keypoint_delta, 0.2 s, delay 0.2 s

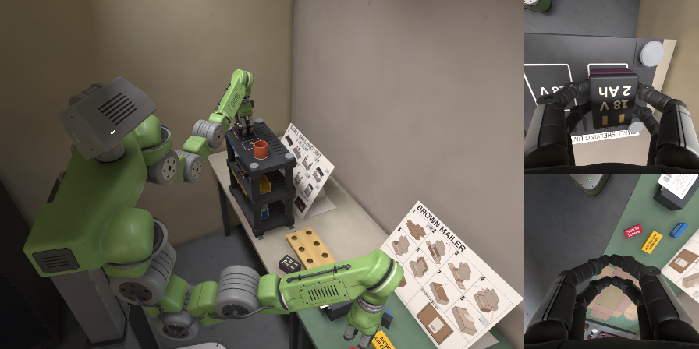R 216 862 444, 0 100 0, 63 0 77, 0, tips 18 -8 146, 18 5 146, -18 6 146, -18 -7 146. L -108 868 1457, -3 99 16, -39 -15 91, 53, tips 19 34 146, 18 -35 146, -18 -35 146, -18 34 146. Base. Camera 2022, -2 62 78, 100 3 0

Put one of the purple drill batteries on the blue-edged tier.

R500500499500500501500500501t500502499i500497498m500497498r500504498 L500503499505502489494499516t500482496i500528492m500528492r500474493 B500500500
